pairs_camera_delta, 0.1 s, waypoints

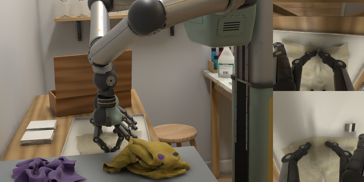R -108 145 1632, 4 94 33, 100 -5 4, 38, tips 0 -30 144, 23 103 129, 0 26 146, -23 102 129. L -88 190 1424, 4 98 21, -100 5 -2, 1, tips 0 8 144, 23 -97 134, 0 -10 146, -23 -102 130. Base. Camera 511, -5 -98 -22

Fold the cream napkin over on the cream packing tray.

R: position x=+0 y=+4 z=+1 rotation rx=+0.0 ry=+0.1 rz=+0.0 grip=-7 thumb thumb_x=+0 thumb_y=+5 thumb_z=+1 index index_x=+0 index_y=+0 index_z=+0 middle middle_x=+0 middle_y=-3 middle_z=+1 ring ring_x=+0 ring_y=+0 ring_z=-1 | L: position x=+0 y=+2 z=+1 rotation rx=+0.0 ry=-0.6 rz=-0.7 grip=-1 thumb thumb_x=+0 thumb_y=-2 thumb_z=-1 index index_x=+0 index_y=-4 index_z=-3 middle middle_x=+0 middle_y=+6 middle_z=-2 ring ring_x=+0 ring_y=-1 ring_z=-1 | base forward=+0 left=+0 turn_left=+0.0
